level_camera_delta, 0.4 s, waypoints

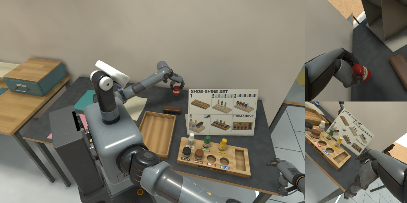R 511 818 411, 1 98 17, 7 -17 98, 96, tips 17 -13 122, 29 106 123, 6 107 125, -18 107 121. L 148 854 1122, -1 99 16, -99 1 -11, 39, tips 17 -19 124, 26 -74 125, 6 -74 125, -14 -42 56. Base. Camera 994, -2 66 75, 100 3 0

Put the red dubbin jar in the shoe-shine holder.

R500500500t500500500r500500500 L443485353499476500487t502484497i499508499m500508498r500500500 B500500500
